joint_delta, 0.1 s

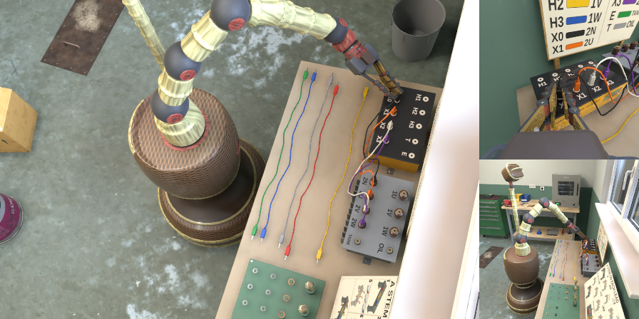R joints -24 27 15 98 -90 51 132, 755 87 117, 69 -54 -48, -62 -78 0, 12. Torso joints 38. Camera 609 -799 1788, -19 35 -92, 98 9 -17

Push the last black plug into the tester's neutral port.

R501499497500511494489515
